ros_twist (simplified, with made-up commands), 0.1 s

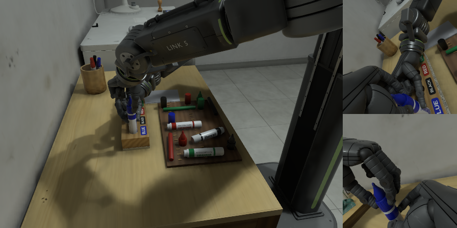R 575 117 827, -16 93 -34, 98 18 2, 7, tips 14 26 104, 13 52 105, 6 38 53, -9 36 47, -18 35 43. L 575 122 867, 5 2 -100, -37 93 0, 14, tips 17 -27 104, 20 -55 105, 5 -52 105, -8 -34 48, -18 -34 43. Base. Camera 555 682 1195, -13 -83 -54, -99 16 -1

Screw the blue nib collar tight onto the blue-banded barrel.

right_twist: {linear: {x: -0.005, y: -0.005, z: -0.005}, angular: {x: -0.01, y: 0.00, z: -0.05}}
right_gripper: {position: 0.000}
right_thumb: {thumb_x: 0.000, thumb_y: 0.000, thumb_z: 0.000}
right_index: {index_x: 0.000, index_y: 0.000, index_z: 0.000}
right_middle: {middle_x: 0.000, middle_y: 0.000, middle_z: 0.000}
right_ring: {ring_x: 0.000, ring_y: 0.000, ring_z: 0.000}
right_little: {little_x: 0.000, little_y: 0.000, little_z: 0.000}
left_twist: {linear: {x: 0.012, y: 0.003, z: 0.001}, angular: {x: -0.07, y: 0.18, z: 1.22}}
left_gripper: {position: 0.000}
left_thumb: {thumb_x: 0.000, thumb_y: 0.000, thumb_z: 0.000}
left_index: {index_x: 0.000, index_y: 0.000, index_z: 0.000}
left_middle: {middle_x: 0.000, middle_y: 0.000, middle_z: 0.000}
left_ring: {ring_x: 0.000, ring_y: 0.000, ring_z: 0.000}
left_little: {little_x: 0.000, little_y: 0.000, little_z: 0.000}
cmd_vel: {linear: {x: 0.000, y: 0.000}, angular: {z: 0.00}}
